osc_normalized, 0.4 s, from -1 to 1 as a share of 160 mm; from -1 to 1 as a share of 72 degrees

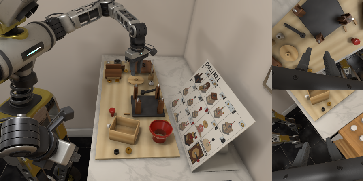R 397 -282 220, 5 50 -86, 100 -9 0, 42. L 437 275 180, 1 0 -100, -50 -87 -1, 32. Camera 647 -587 706, -19 79 -58, 96 27 6

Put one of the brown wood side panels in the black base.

[0.000, 0.001, 0.000, 0.000, 0.000, 0.000, 0.24, -0.447, 0.385, -0.127, 0.000, 0.001, 0.282, 0.42]
